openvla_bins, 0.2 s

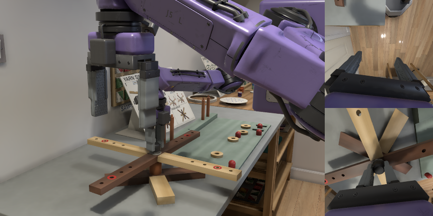R -23 117 1077, 0 97 24, 65 -18 73, 32. L -63 8 533, -1 97 24, 78 15 -60, 94. Base. Camera 490, 0 -97 -24

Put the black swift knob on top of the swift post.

128 128 128 128 210 149 1 128 128 128 128 128 128 255 128 128 128
